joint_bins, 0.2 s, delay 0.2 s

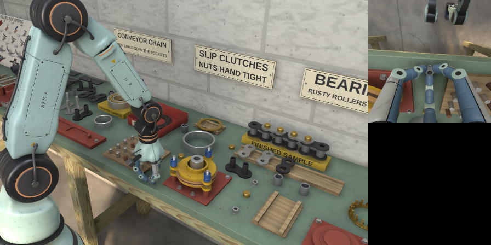R joints 17 6 134 6 28 -86, 294 -98 15, 1 -1 -100, 44 90 0, 14, tips 0 -15 146, 13 8 147, -12 7 147. Torso joints 160. Base. Camera -337 -685 707, 71 51 -49, 59 -81 0

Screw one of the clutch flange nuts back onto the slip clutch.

128 125 128 127 131 128 0 128 128 128 128 128 128 128 128 128 128 128 128 128
